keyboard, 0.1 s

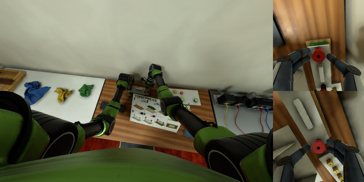R 108 844 468, 0 100 0, 54 0 84, 43, tips 0 -31 146, 12 29 147, -12 29 147. L -57 844 505, 0 100 0, 42 0 91, 42, tips 0 30 145, 12 -30 146, -12 -29 147. Base. Camera 956, 0 88 48, 100 0 0

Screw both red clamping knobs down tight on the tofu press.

R> a1 x11 L> a1 x8
